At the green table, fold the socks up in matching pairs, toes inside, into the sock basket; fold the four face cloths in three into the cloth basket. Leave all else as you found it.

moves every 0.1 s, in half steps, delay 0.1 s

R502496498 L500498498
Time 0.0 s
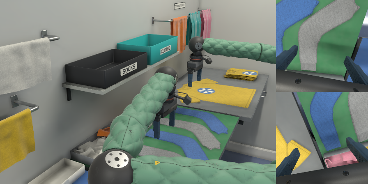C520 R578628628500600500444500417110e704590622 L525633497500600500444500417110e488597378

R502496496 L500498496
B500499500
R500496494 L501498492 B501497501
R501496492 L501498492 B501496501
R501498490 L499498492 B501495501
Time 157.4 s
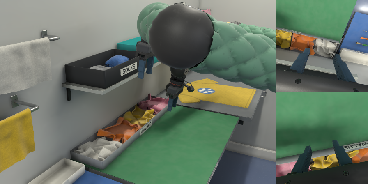C520 R540646582485599508452500412050e641560660 L506582509486599509452501412050e523520378

R468488475503500508500 L504582504503500508500e483532511
R470490476505500508500 L497586510503500508500e478540520
R470490476505500508500 L487586515505500508500e478536526
R470490478503500508500 L479586518505500508500
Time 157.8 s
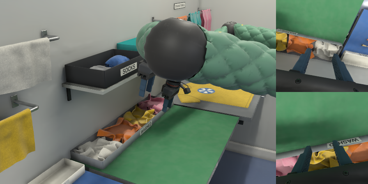C520 R533644577480597511452500412050e633560656 L505600510480597511452500412050e520526379

R472492478503500508500e466500481 L478582520504500506500
R472492480505500508500e466498481 L478582522504500506500
R472492480505500508500e464500477 L476582520505500508500
R474492478503500508500 L478582520505500508500e477542538
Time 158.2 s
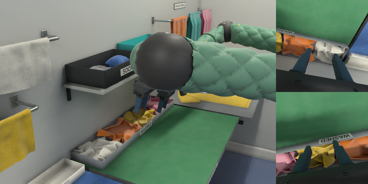C520 R527643572476596514452500412050e627558653 L500619514477596514452501412050e516533383

R472490478503500508500 L476584522503500508500e475540542
R472490480502500506500 L476580522503500508500e476538544
R476496482504500506500 L480582520505500508500e479546538
R485494487 L487548513
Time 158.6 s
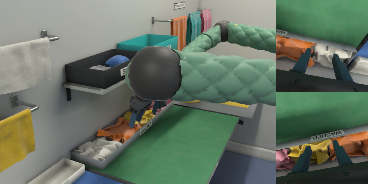C520 R520642568471594516452500412050e621557649 L494637519472595516452500412050e512541390

L498514504
hold
L504494500
hold
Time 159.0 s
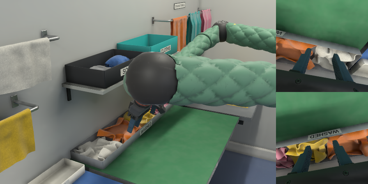C520 R519641567470594517452500412050e619557647 L493641520470594517452501412050e511544392

hold
L500500502
R500500502 L500500502
hold
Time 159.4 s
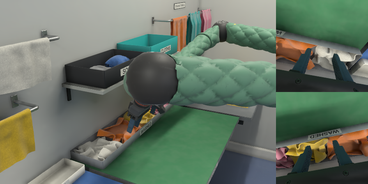C520 R519642567470594517452500412050e619557647 L493642520470594517452501412050e511544392

hold
R504496500
hold
R513494507498494502494 L497498506500500504514
R534490521498480502500 L487500517505500512500
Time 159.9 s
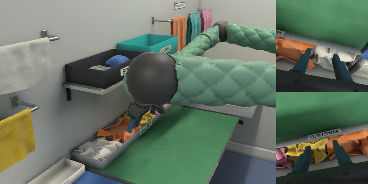C520 R519642567470594517452500412050e619557647 L493641520470594517452501412050e511544392

R553488534496468500500 L480500528509500517500
R559486537496464500496 L476500530510500519500
R561486537496462500500 L474502528510500519500
R559486537496462500500 L472502528512500519500e490518529
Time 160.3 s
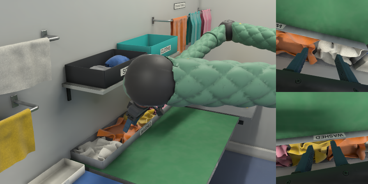C520 R528640573467594509470498405040e632557655 L488642524461590522452500412064e510546395

R559486535496464500500 L472502528512500519500e490518529
R557486533494466500500 L474502528510500519500e490518527
R555488532494466502500 L474504526509500517500
R548488524495468506500 L474504524507500511500
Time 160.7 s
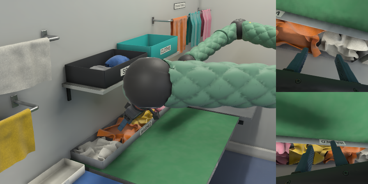C520 R540638580465594497496495400040e651557664 L482643530449582528452500412064e509549398

R546488520493468509500e572508522 L474506522505500510500
R543488517491470511500 L474508520505500508500
R541490515491472511500 L473508518504500506500
R543492515491472511500 L471512518502500506500
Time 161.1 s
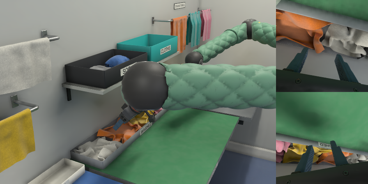C520 R549635585462591484519491402040e668558669 L477645536444576531452500412064e507552402

R541490515491472511500 L473510518503500508500e492514531
R541490515491472513500 L471508518505500508500
R541488513491472513500 L471508518504500506500
R541488511491472511500 L473510518502500506500
